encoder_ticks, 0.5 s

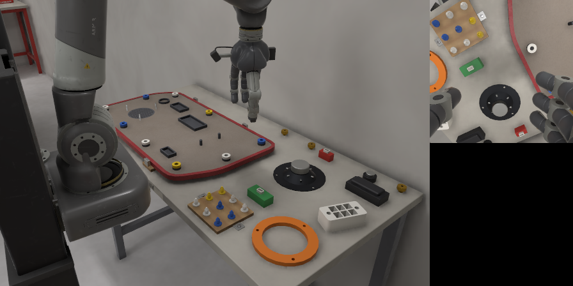R joints 11 3 13 112 -21 76 -85, 494 10 1120, 0 1 -100, 42 91 1, 96, tips 0 -67 176, 30 53 178, 0 53 178, -30 53 178. Torso joints 762. Base. Camera -54 -757 1516, 43 76 -48, 86 -51 -2
2177,2085,2191,3327,1808,2909,1081,96,0,-67,176,30,53,178,0,53,178,-30,53,178,762,0,0,2048

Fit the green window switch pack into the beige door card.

2191,2096,2168,3375,1840,2830,1221,66,0,-48,176,30,41,178,0,41,178,-30,41,178,762,0,0,2048
